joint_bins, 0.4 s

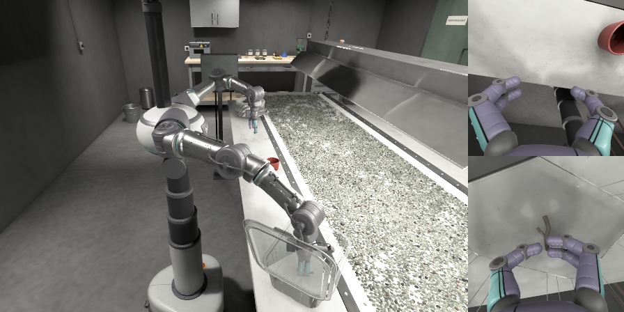R joints 98 35 -17 34 13 -61 58, 376 -468 919, 3 -2 -100, -19 -98 2, 4, tips 0 -10 84, 8 6 84, -8 6 85. L joints 120 51 61 107 106 80 -35, 332 204 1035, 0 0 -100, 9 -100 0, 55, tips 0 34 87, 8 -33 89, -8 -32 88. Torso joints 384. Camera 172 -917 1492, 6 88 -46, 100 -6 1

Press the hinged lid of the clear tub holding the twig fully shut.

164 124 114 153 119 125 129 60 128 123 128 128 134 128 128 134 128 128 128 128 128 128 128 128 167 128 128 128 128 128 128 128 128 128 128
